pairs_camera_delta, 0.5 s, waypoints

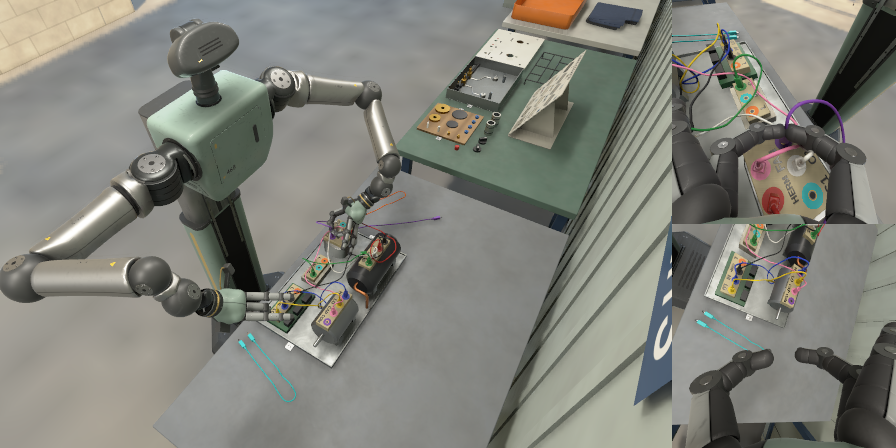R -188 217 1046, 52 30 80, 86 -22 -47, 22, tips 0 -20 129, 23 103 129, 0 19 131, -23 102 129. L -17 26 1496, -73 66 18, -44 -66 61, 0, tips 0 10 131, 23 -102 129, 0 -6 132, -23 -102 129. Base. Camera 1247, -4 -66 -75

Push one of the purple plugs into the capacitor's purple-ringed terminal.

R: position x=+0 y=+1 z=+0 rotation rx=+0.0 ry=+0.0 rz=+0.0 grip=+1 thumb thumb_x=+0 thumb_y=+0 thumb_z=+0 index index_x=+0 index_y=+0 index_z=+0 middle middle_x=+0 middle_y=+0 middle_z=+0 ring ring_x=+0 ring_y=+0 ring_z=+0 | L: position x=+1 y=+13 z=+15 rotation rx=+0.8 ry=+0.4 rz=-0.4 grip=+1 thumb thumb_x=+0 thumb_y=-23 thumb_z=-19 index index_x=+0 index_y=+10 index_z=+9 middle middle_x=+0 middle_y=+33 middle_z=-33 ring ring_x=+0 ring_y=+12 ring_z=+9 | base forward=+0 left=+0 turn_left=+0.0
